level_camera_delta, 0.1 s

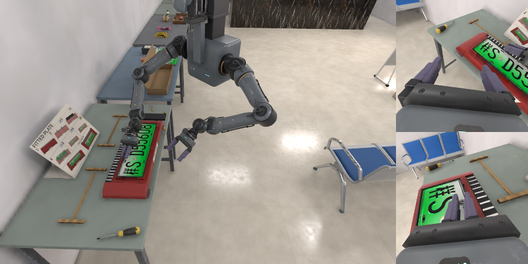R -431 991 920, -19 41 -89, -98 -2 20, 15. L -122 904 858, -67 53 -52, -62 -1 79, 94. Base. Camera 1100, 1 66 76, 100 -1 0

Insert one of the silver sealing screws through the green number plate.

R499502496500500500485 L500500500 B500500500
